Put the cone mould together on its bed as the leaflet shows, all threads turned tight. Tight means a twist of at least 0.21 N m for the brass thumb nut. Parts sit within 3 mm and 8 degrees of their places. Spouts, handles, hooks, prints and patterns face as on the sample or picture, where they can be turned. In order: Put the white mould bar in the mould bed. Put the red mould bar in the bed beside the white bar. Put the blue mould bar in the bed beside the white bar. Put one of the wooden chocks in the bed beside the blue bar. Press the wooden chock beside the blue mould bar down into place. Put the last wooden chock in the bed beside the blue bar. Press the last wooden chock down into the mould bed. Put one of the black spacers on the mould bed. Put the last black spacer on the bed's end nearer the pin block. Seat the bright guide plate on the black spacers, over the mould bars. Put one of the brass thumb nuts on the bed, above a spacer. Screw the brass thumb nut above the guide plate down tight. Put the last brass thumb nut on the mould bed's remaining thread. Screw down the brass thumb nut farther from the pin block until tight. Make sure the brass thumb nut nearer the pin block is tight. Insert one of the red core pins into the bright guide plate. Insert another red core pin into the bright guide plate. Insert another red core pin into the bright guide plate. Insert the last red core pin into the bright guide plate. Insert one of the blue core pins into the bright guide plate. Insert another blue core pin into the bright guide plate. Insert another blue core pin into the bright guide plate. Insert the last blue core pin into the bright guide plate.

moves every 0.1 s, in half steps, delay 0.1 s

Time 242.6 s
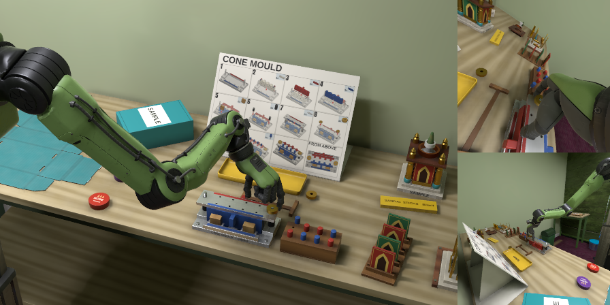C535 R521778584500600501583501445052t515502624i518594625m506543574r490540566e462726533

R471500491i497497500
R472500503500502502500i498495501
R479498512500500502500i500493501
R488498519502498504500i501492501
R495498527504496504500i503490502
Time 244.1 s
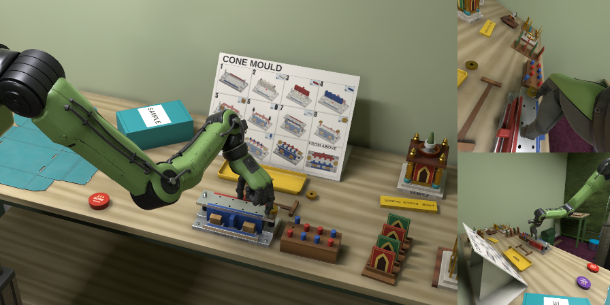C535 R515777582496600500578503437048t515502624i513587625m506543574r490540566e460727535

Ri507501501
R509506513i509501501
R511502513i508502500
R510492515i508504500
R510482517502494500500i508506500
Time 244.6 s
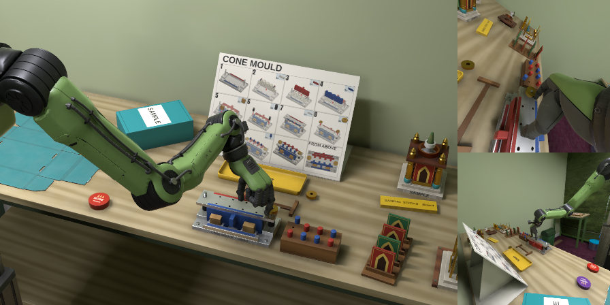C535 R515777581496600498578502437046t515503624i515584626m506543574r490540566e461726534

R510476517502496498500i507507500
R510474515i507507500
R510482515502494498500i507507500
Ri503502500
Ri496499500
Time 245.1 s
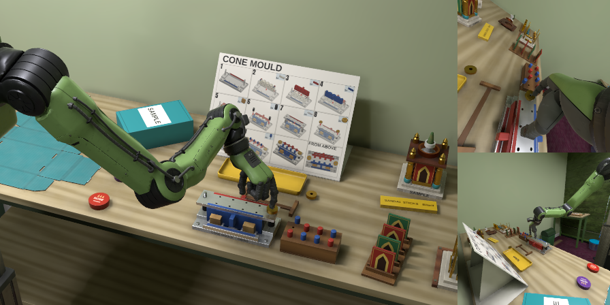C535 R516773583496600498578502438050t515503624i522592626m506543574r490540566e462725535

Ri494498500
Ri495498500
Ri497499500
R502502500
hold
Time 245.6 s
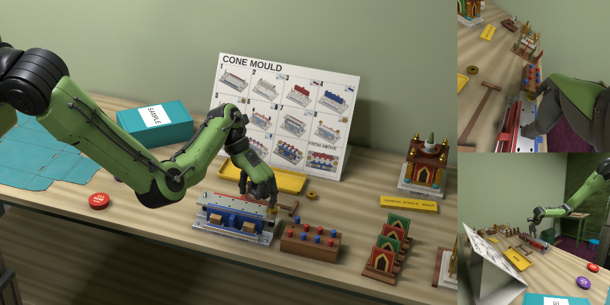C535 R517773583496600498579502439049t515503624i516591625m506543574r490540566e462725534

R500500498
hold
hold
R523516493502494496500t500499500i500501500
R541528487503490492500
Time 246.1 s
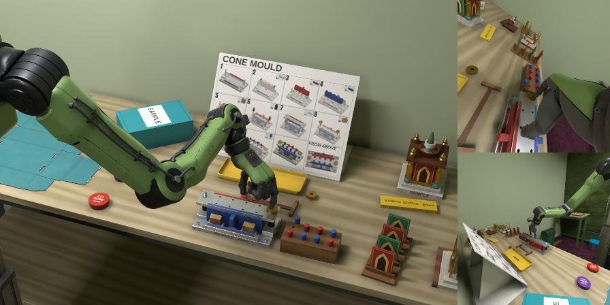C535 R517773583496600498579502439049t515503624i515591625m506543574r490540566e462725534

R521522494504492496500
R493514505504496500500
R474502505
R469498495i500499500
R469498495
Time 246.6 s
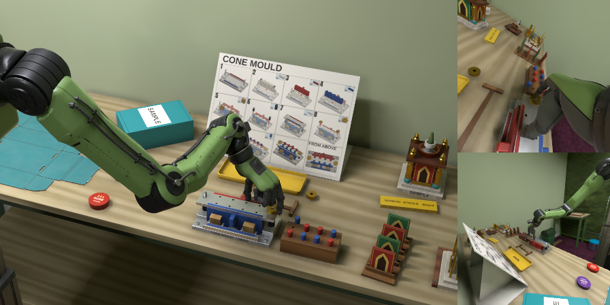C535 R520777582500600500583500444052t515502624i516596625m506543575r490540566e461726531

R472498501i500492501
R479498512502498502500i500490501
R484498522502496504500i501489501
R493496529502496504500i502489501
R504496532504496504500i504490502
